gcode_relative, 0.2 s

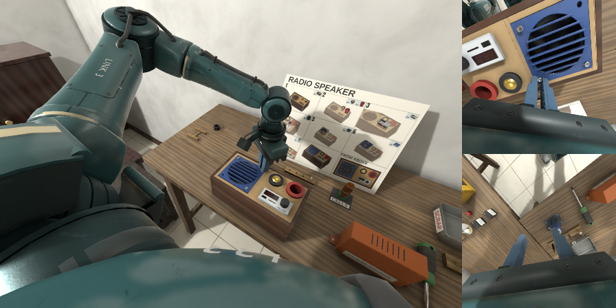R 334 -435 1063, 1 0 -100, 36 93 1, 49. L 433 183 915, 0 0 -100, 53 85 0, 8. Base. Head 37 45. Camera 94 49 1320, 56 43 -71, 61 -80 0

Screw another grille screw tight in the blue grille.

T2 G91 G1 X-1.8 Y-1.3 Z-0.2 A0.0 B0.0 C-25.2 S0.0
